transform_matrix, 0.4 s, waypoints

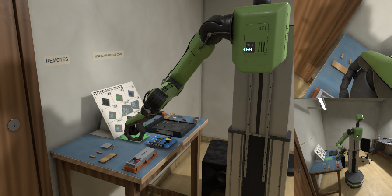R 311 -422 126, 1 -2 -100, 3 -100 2, 0, tips 17 39 105, 20 51 107, 7 44 68, -10 41 60. Base. Camera 1102 162 534, -82 -53 -22, -54 84 -3
matrix: 0.999 0.032 0.011 0.311 0.032 -0.999 -0.019 -0.422 0.010 0.019 -1.000 0.126; gripper: 0.000; thumb: 0.017 0.039 0.105; index: 0.020 0.051 0.107; middle: 0.007 0.044 0.068; ring: -0.010 0.041 0.060
base: 0.000 0.000 0.000

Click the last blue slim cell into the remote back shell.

matrix: 0.999 0.033 0.011 0.310 0.033 -0.999 -0.012 -0.423 0.011 0.012 -1.000 0.149; thumb: 0.017 0.041 0.105; index: 0.020 0.051 0.106; middle: 0.007 0.044 0.067; ring: -0.010 0.042 0.061
base: 0.000 0.000 0.001
